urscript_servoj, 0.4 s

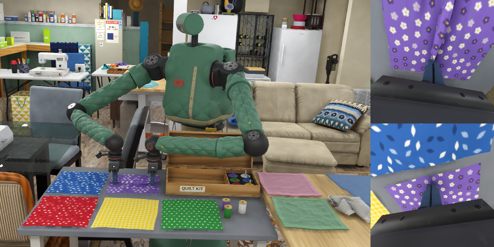R joints 48 44 -74 113 -123 88 -51, 627 -150 13, 0 0 -100, -89 -45 0, 2. L joints 62 34 -96 118 59 -83 25, 542 18 13, 0 0 -100, -89 -46 0, 2. Torso joints 773. Base. Camera 2055 880 836, -87 -40 -28, -43 90 5
servoj([0.8418, 0.7662, -1.2900, 1.9782, -2.1380, 1.5377, -0.8963]) # right
rq_move(251) # right
servoj([1.0843, 0.5872, -1.6743, 2.0680, 1.0227, -1.4442, 0.4388]) # left
rq_move(250) # left
set_torso([0.773])
set_base([0.000, 0.000, 0.0000])

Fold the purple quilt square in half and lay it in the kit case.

servoj([0.8649, 0.7767, -1.2749, 2.0133, -2.1108, 1.5702, -0.8813]) # right
rq_move(249) # right
servoj([1.1059, 0.5954, -1.6533, 2.1025, 1.0523, -1.4736, 0.4504]) # left
rq_move(244) # left
set_base([0.000, 0.000, 0.0002])
